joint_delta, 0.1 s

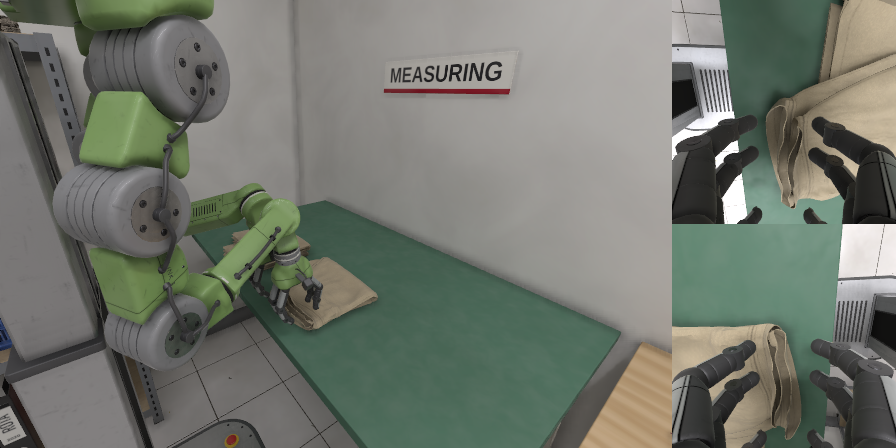R joints -30 -30 19 117 134 121 -12, 312 -87 66, 15 0 -99, -99 1 -15, 55, tips 19 -36 147, 18 35 147, -18 35 147, -18 -35 147. L joints -38 -28 22 111 133 122 -6, 312 46 64, 15 0 -99, 99 -1 15, 54, tips 18 35 147, 18 -35 147, -18 -35 147, -18 35 147. Torso joints 799. Base. Camera -7 -660 566, 55 74 -39, 80 -60 1

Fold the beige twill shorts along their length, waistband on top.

R516506533487467577438501t500500500i500500500m500500500r500500500 L515507533484468573440501t500500500i500501500m500500500r500500500 B500500500
